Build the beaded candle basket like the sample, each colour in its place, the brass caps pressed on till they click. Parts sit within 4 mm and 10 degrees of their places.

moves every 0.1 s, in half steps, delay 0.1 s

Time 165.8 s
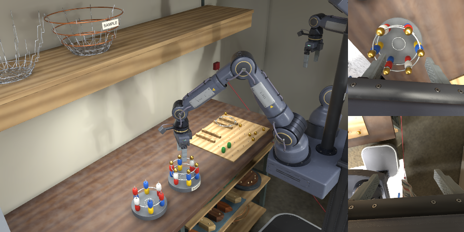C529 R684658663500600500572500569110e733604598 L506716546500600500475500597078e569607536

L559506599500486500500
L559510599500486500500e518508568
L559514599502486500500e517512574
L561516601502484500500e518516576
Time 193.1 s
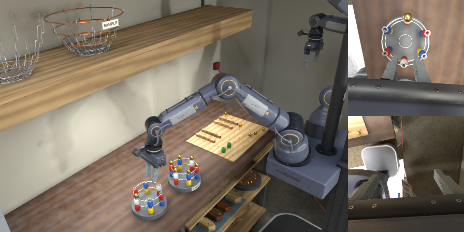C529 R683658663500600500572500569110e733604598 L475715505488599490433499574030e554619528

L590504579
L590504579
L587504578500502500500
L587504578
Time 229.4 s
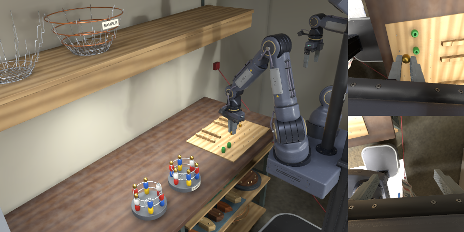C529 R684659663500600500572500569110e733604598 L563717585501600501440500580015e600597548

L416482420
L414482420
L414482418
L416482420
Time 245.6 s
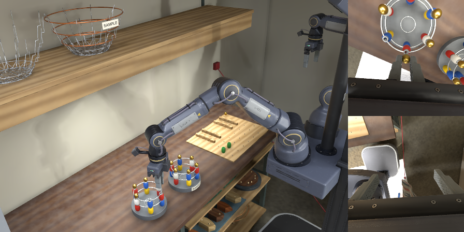C529 R683658663500600500572500569110e733604598 L480716491500600500531500595015e549626515

hold
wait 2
L505500503
L507500503
hold
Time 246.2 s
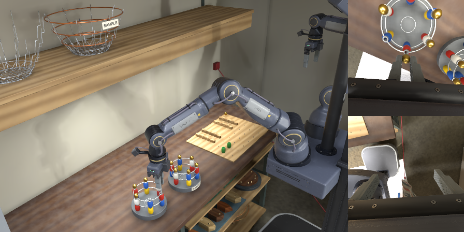C529 R683658663500600500572500569110e733604598 L480716492500600500531500595015e550625515

hold
hold
L504514499
L506526499
L506532499
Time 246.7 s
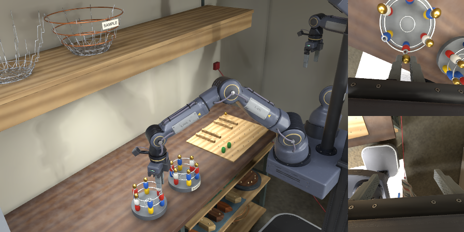C529 R683658663500600500572500569110e733604598 L481717492500600500531500595015e549626515

L504530497
L504526497
L504524499
L504520499
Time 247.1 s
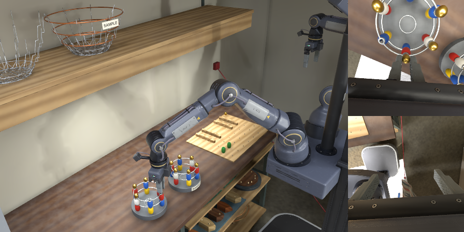C529 R683658663500600500572500569110e733604598 L481723492500600500531500595015e548628515

L504522499
L504524499
hold
hold
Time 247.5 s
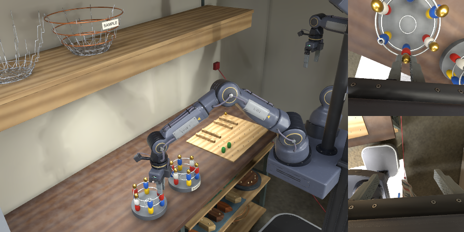C529 R684659663500600500572500569110e733604598 L481723492499600500531500595015e548628515

L504512499
L504504499500500498510
L504502499500500498509
hold
hold
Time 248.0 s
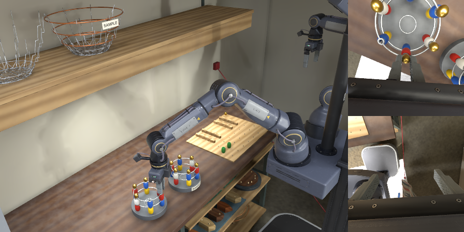C529 R683658663500600500572500569110e733604598 L481723492500600500531500595015e548628515

hold
hold
L504498497
L502490500
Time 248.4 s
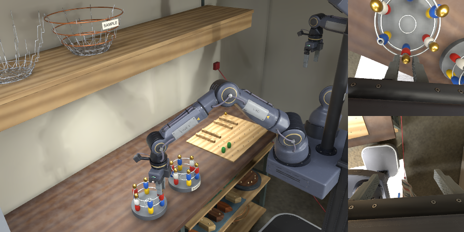C529 R683658663500600500572500569110e733604598 L481723492500600500531500595024e548628515

L502484500
L500482500
L502486500
L502492500
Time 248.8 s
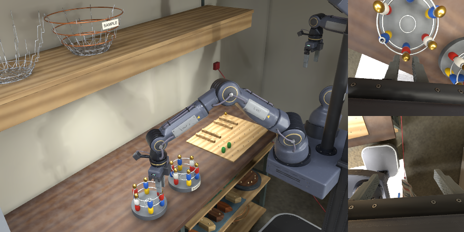C529 R683658663500600500572500569110e733604598 L481720492500600500531500595024e548627515

hold
hold
L502500500500500500476
hold
hold
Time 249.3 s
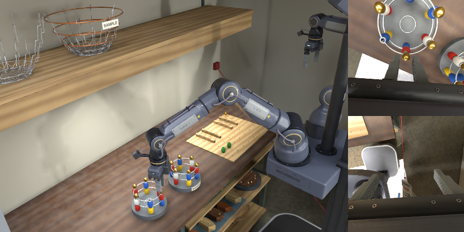C529 R683658663500600500572500569110e733604598 L481720492500600500531500595024e549627515

hold
hold
hold
L504502499
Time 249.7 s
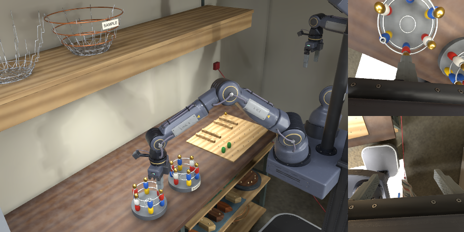C529 R683658663500600500572500569110e733604598 L481720492500600500531500595000e549627515

L504508499
L504514499
L502520500
L502522498
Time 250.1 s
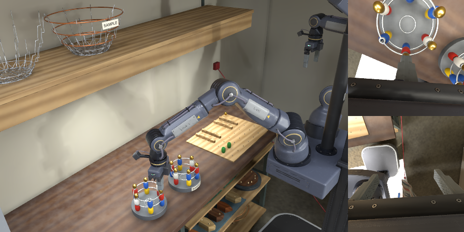C529 R684658663500600500572500569110e733604598 L481721492500600500531500595000e548627515

L502528498
L502534500
L504534499
hold
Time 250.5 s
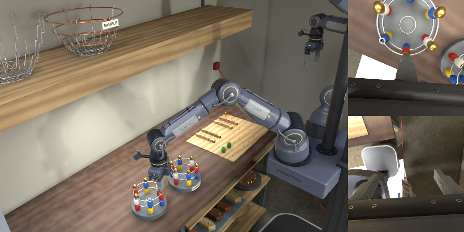C529 R684659663500600500572500569110e733604598 L481721492499600499531501595000e548628515

hold
L504514499502500498530
L505494505
L518474531502500500500
L533456561503502504500
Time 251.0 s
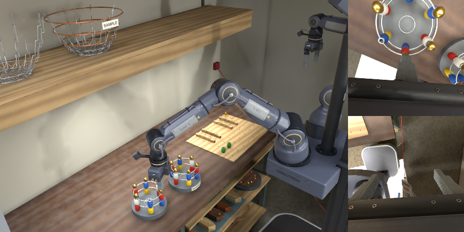C529 R683658662500600500572500569110e733604598 L481719494500600500531500595000e550625516

L546464585503506504500
L552486596503510504500
L551502603503510504500
L551504604503508506500
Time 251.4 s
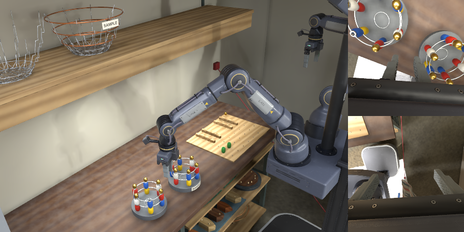C529 R684658663500600500572500569110e733604598 L491715514497600502537499593030e560614522

L551504603503508504500
L553504602505510503500
L551504605505510503500e520486541
L551504603505510505500e518488543
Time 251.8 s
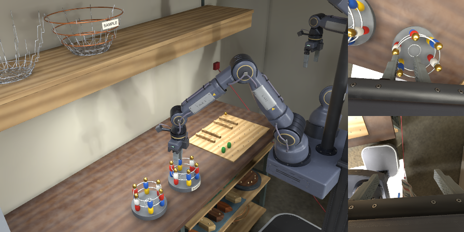C529 R684658663500600500572500569110e733604598 L502715538494600505543498590030e567607526

L551504603503510506500
L551504601503508504500
L551504603503508504500
L551506603505510503500
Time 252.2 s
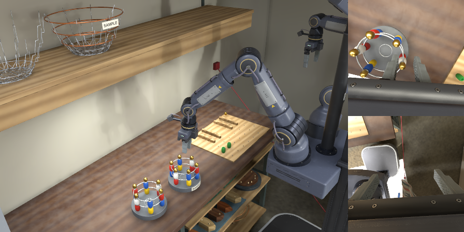C529 R684658663500600500572500569110e733604598 L511716556492599507548498588030e573604533

L551508603505510505500
L551512601503510506500
L551514601503510504500
L549512601505508503500
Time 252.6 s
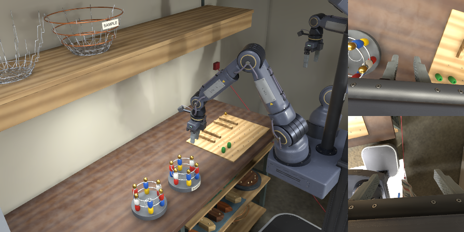C529 R684658663500600500572500569110e733604598 L521718578489599510554498584030e577604541

L551512603505508503500
L550512599503510506500
L550514599503510506500
L551514601505510505500
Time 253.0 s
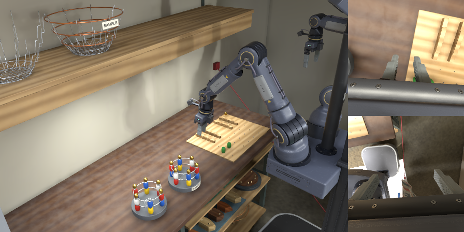C529 R684658663500600500572500569110e733604598 L531721599486598513560498580030e581605553

L551514601505508503500
L549512603505508503500
L549512601503510504500
L550514599503510506500
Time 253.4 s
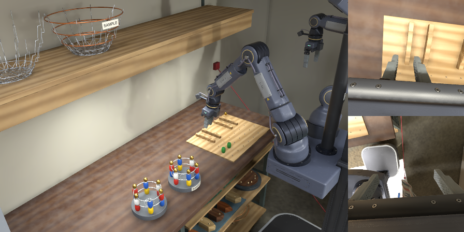C529 R684658663500600500572500569110e733604598 L541723621485598516565498576030e587609566

L550514599505510505500
L550514599505510505500
L548512599505508503500
L551512601505508503500
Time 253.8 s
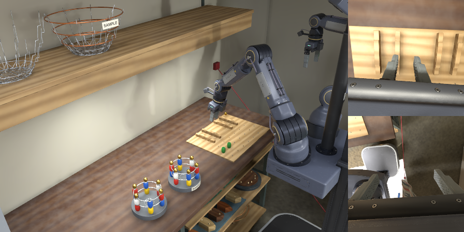C529 R684659663500600500572500569110e733604598 L552726642483597519570498572030e594616579

L551512601505510505500e531562570
L548514599503510506500
L548512599503510506500
L549514601505510503500
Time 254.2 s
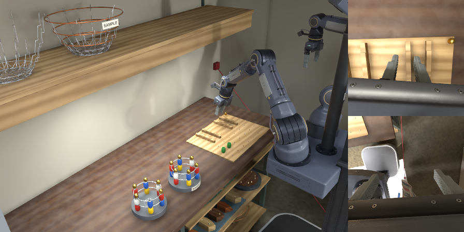C529 R684659663500600500572500569110e733604598 L562728664481596522575499567030e602626590

L548514597505510505500
L547516593505508505500
L543520580505508503500
L531524561502506502500
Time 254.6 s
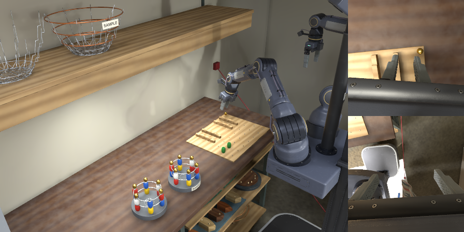C529 R684659663500600500572500569110e733604598 L572732684480594526579500562030e607640600

L519526537502504502500
L511522516502502502500
L504512501
hold
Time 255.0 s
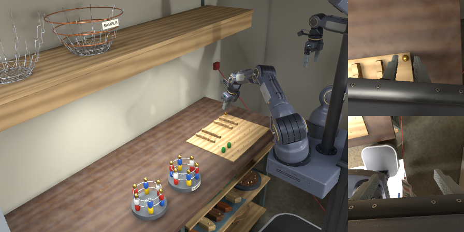C529 R684659663500600500572500569110e734604598 L574736690479594527580500560030e608648603

hold
L501512494
L503524495
L503536493
